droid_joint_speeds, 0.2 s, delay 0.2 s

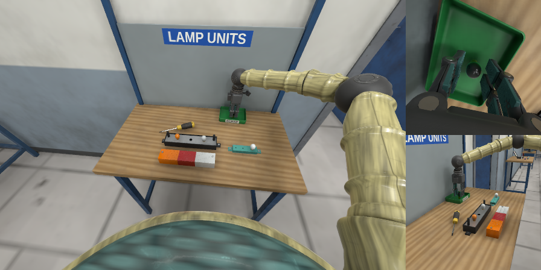R joints 99 24 65 73 -76 -73 -48, 909 -105 48, 0 -1 -100, -100 -4 0, 40. Torso joints 668. Camera 130 8 656, 68 7 -73, 10 -99 0

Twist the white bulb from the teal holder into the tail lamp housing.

[0.15, 0.04, 0.03, 0.07, 0.07, -0.12, 0.01, 0.64, -0.003]
